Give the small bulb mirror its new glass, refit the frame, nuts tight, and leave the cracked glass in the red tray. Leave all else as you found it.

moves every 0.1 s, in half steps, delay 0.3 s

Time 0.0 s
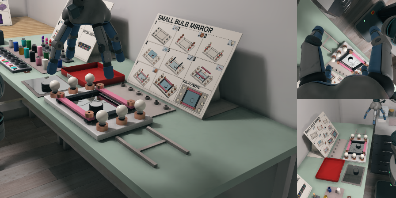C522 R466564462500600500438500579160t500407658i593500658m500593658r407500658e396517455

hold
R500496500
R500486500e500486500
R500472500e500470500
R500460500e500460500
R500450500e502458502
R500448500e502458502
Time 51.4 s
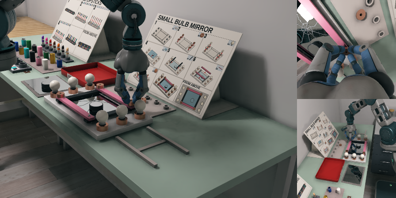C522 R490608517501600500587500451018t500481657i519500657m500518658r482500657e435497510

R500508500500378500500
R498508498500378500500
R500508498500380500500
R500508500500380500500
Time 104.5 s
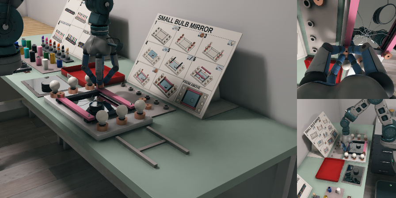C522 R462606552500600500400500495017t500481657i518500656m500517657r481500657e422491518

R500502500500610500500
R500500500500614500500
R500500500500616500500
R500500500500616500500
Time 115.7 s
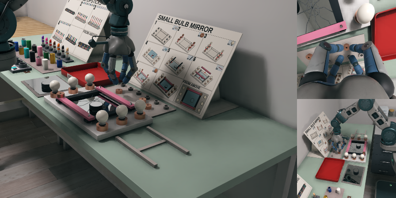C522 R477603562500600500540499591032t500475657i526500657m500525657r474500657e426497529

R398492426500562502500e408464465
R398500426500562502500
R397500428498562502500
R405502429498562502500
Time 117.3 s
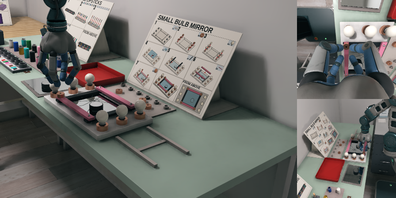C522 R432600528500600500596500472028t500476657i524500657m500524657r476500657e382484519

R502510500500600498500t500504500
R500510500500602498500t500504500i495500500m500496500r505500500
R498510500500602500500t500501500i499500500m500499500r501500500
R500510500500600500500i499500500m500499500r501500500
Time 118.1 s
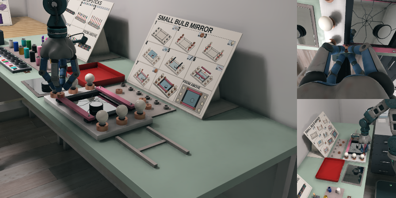C522 R432605527500600500479500402019t500481657i519500657m500519657r482500657e384486521

R500510500500594500500m500499500
R500514500500560500500
R500514500500514500500t500501500i499500500r501500500
R500510500500454498500
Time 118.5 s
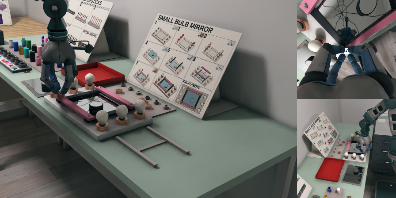C522 R432607528500600500419500442017t500482657i518500657m500518657r483500657e386487521

R500506500500406498500
R500506500500386500500
R500506500500380500500
R500506498500380500500e504506501
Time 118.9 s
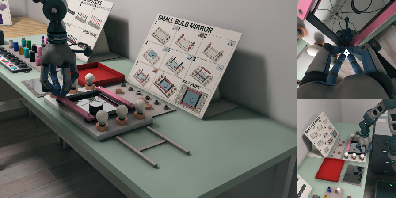C522 R432608528500600500435501424016t500482657i517500657m500517657r483500657e387487521

R500506498498380500500
R500506498498380500500
R500506498500380500500i499500499
R500506498500380500500e500502500
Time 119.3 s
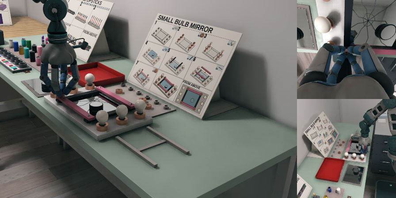C522 R432608528500600500517500401016t500482657i517500657m500517657r484500657e387487521

R500506498500380500500
R500506498500380500500
R502506498500380500500
R500506500498380500500
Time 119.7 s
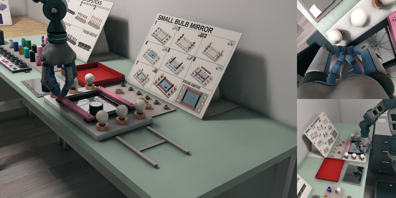C522 R432608528500600500586500450016t500482657i518500657m500517657r484500657e387487521

R500506500498380500500e503504504
R502506498500380500500
R500506498500380500500e504508501
R502506500498380500500
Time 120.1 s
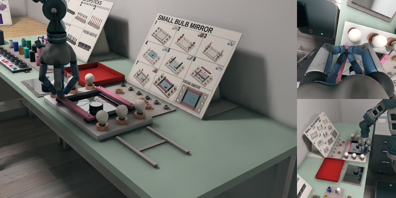C522 R432608528500600500594500534016t500482657i518500657m500517657r484500657e387487521

R500506500498380500500
R502506500500380500500
R502506500500380502500
R500506500500380500500e502502500
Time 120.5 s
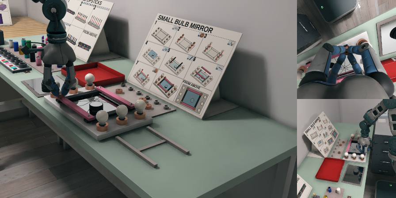C522 R432608528501600500534500594016t500482657i518500657m500517657r484500657e387487521

R500506500500380500500
R500506500500380500500
R500506500498380500500e501506504
R500506500500380500500
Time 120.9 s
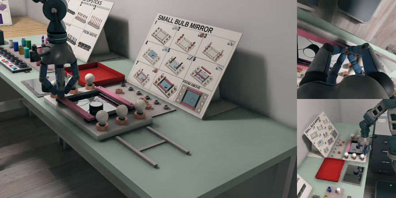C522 R432608528500600501450500586016t500482657i518500657m500517657r484500657e387487521

R500506498500388500500
R500506498500428500500
R500506500500472500500
hold
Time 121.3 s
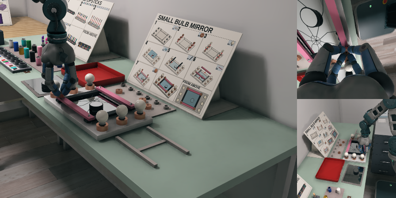C522 R432608528500600501402500519016t500482657i518500657m500518657r484500657e387487521

hold
R500498500i499500500
R500492500498506500500i499500500
R500492498498548500500i501500500
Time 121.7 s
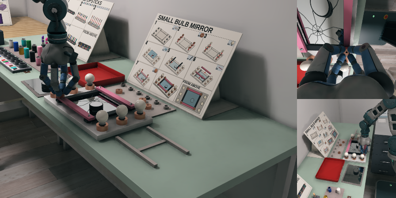C522 R432608528500600501400500507016t500482657i518500657m500518657r484500657e387487521

R500496500500592498500t500499500i501500500r499500500
R500498500500612500500m500501500
R500500500500616500500
R502500500500618500500r499500500
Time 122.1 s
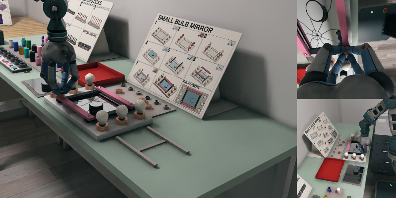C522 R432607528500600500409500541016t500482657i518500657m500517657r483500657e385487521

R500500500500618500500
R500500500500618500500r499500500
R500500500500618500500
R500500500500618500500
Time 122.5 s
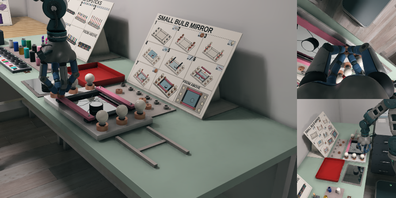C522 R432607528500600500472500596018t500482657i518500657m500518657r482500657e385487521

R500500500500616500500
R500500500500616500500e496508503
R500500500500618500500
R498500498502618500500
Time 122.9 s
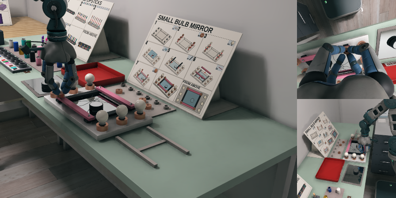C522 R432607528500600499556500583018t500482657i518500657m500518657r482500657e385487521

R502502498502618500500
R502500500500618500500
R500500500500618500500
R500500500500616500500
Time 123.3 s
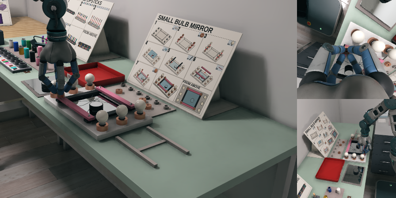C522 R432607527500600500600500510018t500482657i518500657m500518657r482500657e385488521

R500500500500616500500
R500500500500618500500
R500500500500618500500
R500500500500618500500
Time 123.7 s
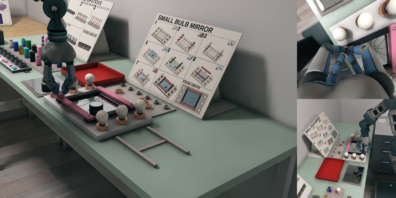C522 R432607527500600500572500430018t500482657i518500657m500518657r482500657e385488521

R500500500500616500500
R500500500500616498500e490502499
R500500500500618498500
R500500500500618500500
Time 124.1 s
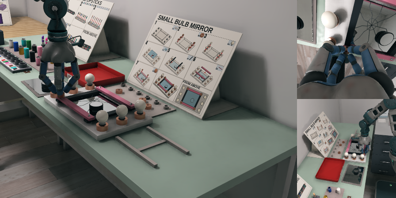C522 R432607528499600500492500400018t500482657i518500657m500518657r482500657e385488521

R500502500500610500500
R500510500500568500500
R500516500500516500500
R500512500500456500500
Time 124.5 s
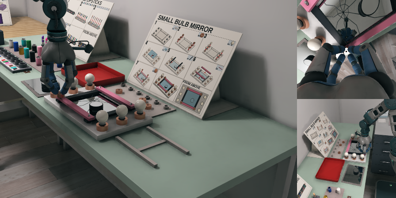C522 R432607527500600500420500441018t500482657i518500657m500518657r482500657e385488521

R500508500500408500500i501500501
R500508500500384500500
R500508500500380500500m500500501
R500508498500380500500r500500501e504508501
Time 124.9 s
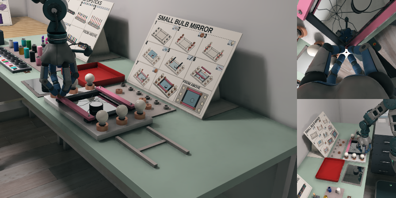C522 R432608528500600500435500424018t500482657i518500657m500518657r482500657e386488521

R500508498500380500500t500500501i501500501
R500508498500380500500
R500508500498380500500
R500508500498380500500
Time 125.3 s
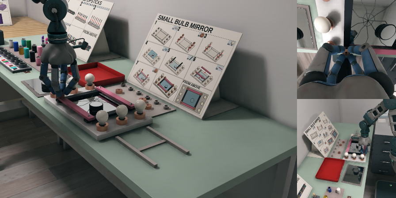C522 R432608528500600500517500401018t500481657i519500658m500519658r481500657e386488521

R500508498500380500500
R500508498500380500500i499500500
R500508498500380500500
R500508498498380500500t500500499
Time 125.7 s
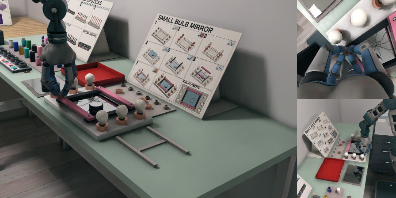C522 R432608528500600500586500450018t500481658i519500658m500519658r482500658e386488522

R502508498498380500500e502506502
R500508500500380500500t500501499i498500499
R500506498500380500500
R500506498498380500500
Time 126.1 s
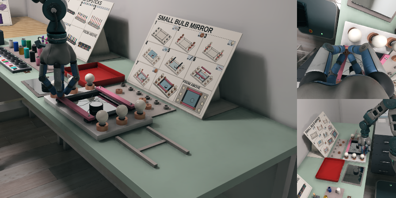C522 R432608528500600500594500534019t500480658i520500658m500519658r481500658e386488522

R500506498498380500500t500502500i497500499
R500506498498380500500m500499499
R500506498498380502500i497500498r501500499
R500506498500382500500
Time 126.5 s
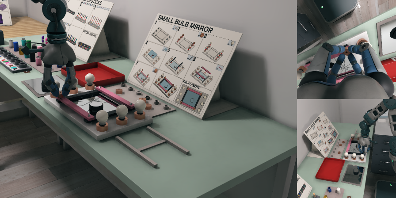C522 R432608528501600500534500594019t500481657i520500658m500519658r481500658e386488521

R500506500500380500500i496500498
R500506500500380500500r502500499e502504502
R500506500498380500500
R500504498500380500500m500497500r502500500
